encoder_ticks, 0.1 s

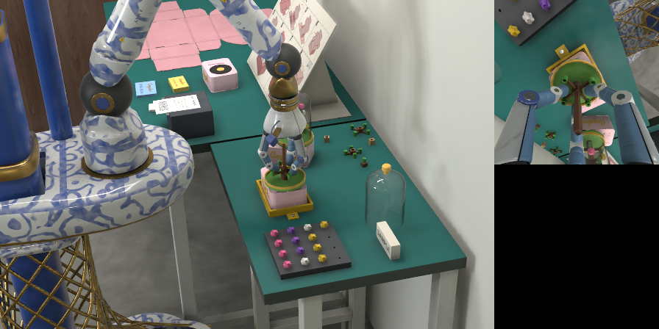R joints 12 21 -3 123 2 37 -136, 422 -93 92, -1 0 -100, -49 87 1, 29, tips 0 -23 146, 19 11 146, -19 11 147. Torso joints 523. Base. Camera 89 -1597 1053, 14 84 -53, 98 -19 -5
2181,2289,2011,3444,2074,2463,504,29,0,-23,146,19,11,146,-19,11,147,523,0,0,2048

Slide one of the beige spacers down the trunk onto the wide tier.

2180,2281,2011,3442,2073,2473,504,29,0,-23,146,20,11,146,-19,11,146,523,0,0,2048
